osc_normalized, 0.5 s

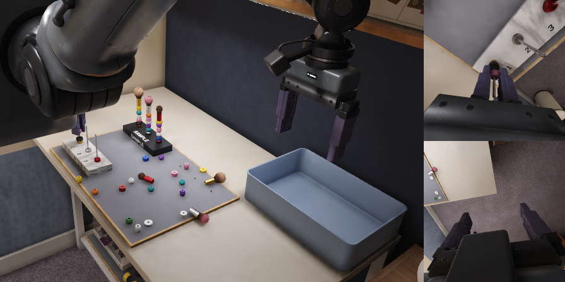R 344 -409 485, 0 0 -100, 0 -100 0, 94. L 321 493 87, -1 0 -100, -87 -50 0, 19. Base. Camera -151 -746 792, 57 66 -49, 78 -62 7

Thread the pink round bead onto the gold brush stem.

[0.000, 0.000, 0.000, 0.000, 0.000, 0.000, -1.00, -0.003, -0.001, -0.099, -0.003, -0.004, 0.001, 0.20, 0.000, 0.000, 0.000]
